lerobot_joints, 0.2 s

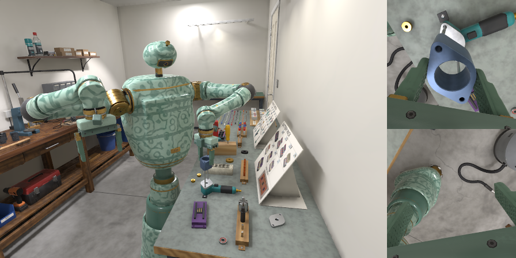R joints 144 86 -122 121 150 -131 83, 328 -413 325, 0 0 -100, 0 -100 0, 110. L joints 97 18 -105 113 113 -89 34, 355 28 162, 0 -2 -100, 100 6 0, 58. Torso joints 414. Base. Camera 1080 -610 613, -75 59 -29, 63 78 -4
{"right_j1.pos": 143.6, "right_j2.pos": 86.4, "right_j3.pos": -121.6, "right_j4.pos": 121.2, "right_j5.pos": 149.7, "right_j6.pos": -130.7, "right_j7.pos": 83.0, "right_grip.pos": 100, "left_j1.pos": 96.8, "left_j2.pos": 18.5, "left_j3.pos": -105.1, "left_j4.pos": 113.3, "left_j5.pos": 112.9, "left_j6.pos": -88.6, "left_j7.pos": 34.3, "left_grip.pos": 53, "t1.pos": 413.9, "forward.pos": 0.0, "left.pos": 0.0, "turn_left.pos": 0.0}

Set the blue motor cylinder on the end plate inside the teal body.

{"right_j1.pos": 143.6, "right_j2.pos": 86.4, "right_j3.pos": -121.6, "right_j4.pos": 121.3, "right_j5.pos": 149.7, "right_j6.pos": -130.7, "right_j7.pos": 83.0, "right_grip.pos": 100, "left_j1.pos": 92.4, "left_j2.pos": 17.8, "left_j3.pos": -107.0, "left_j4.pos": 111.5, "left_j5.pos": 107.2, "left_j6.pos": -86.7, "left_j7.pos": 33.7, "left_grip.pos": 43, "t1.pos": 413.9, "forward.pos": 0.1, "left.pos": 0.1, "turn_left.pos": 0.0}
